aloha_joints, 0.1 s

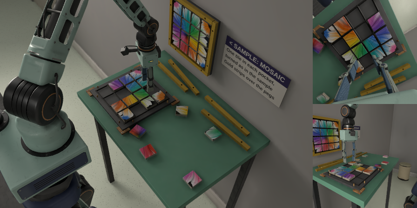R joints -29 46 -13 105 19 31 22, 489 162 73, 0 1 -100, 31 95 1, 54. Torso joints 438. Base. Camera -58 -628 1035, 39 53 -75, 80 -60 0
[-0.510, 0.809, -0.223, 1.828, 0.333, 0.533, 0.381, 0.39, 0.438, 0.000, 0.000, 0.000]

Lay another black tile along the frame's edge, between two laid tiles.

[-0.421, 0.819, -0.256, 1.816, 0.364, 0.552, 0.403, 0.39, 0.438, 0.000, 0.000, 0.000]
